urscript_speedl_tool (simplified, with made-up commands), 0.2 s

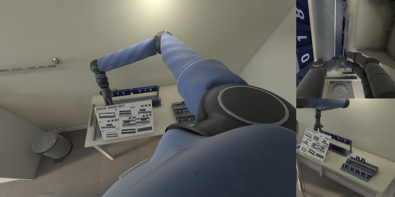R -316 803 563, 0 100 -7, 17 -7 -98, 0, tips 0 -11 176, 15 9 177, -15 9 178. Base. Head -41 52. Camera 953, 0 79 61, 100 0 0

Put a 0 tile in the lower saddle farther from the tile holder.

speedl(in_tool([0.007, -0.027, 0.009, -0.05, -0.01, 0.00]), a=5)
rq_move(254)
set_thumb([0.000, 0.000, 0.000])
set_index([0.000, 0.000, 0.000])
set_middle([0.000, 0.000, 0.000])
set_base([0.000, 0.000, 0.00])
set_head([0.00, 0.00])
